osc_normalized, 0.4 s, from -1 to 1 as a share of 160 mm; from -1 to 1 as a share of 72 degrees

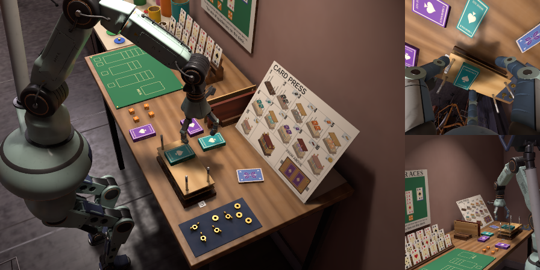R 380 -289 152, 0 1 -100, -5 -100 -1, 94, tips 0 -55 146, 47 28 146, -47 28 146. Base. Camera -28 -1146 1079, 32 63 -71, 89 -45 0

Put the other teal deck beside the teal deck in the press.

[0.396, 0.160, -0.401, -0.004, 0.001, -0.024, -0.33, 0.000, 0.000, 0.000, 0.000, 0.000, 0.000, 0.000, 0.000, 0.000, 0.000, 0.000, 0.000]
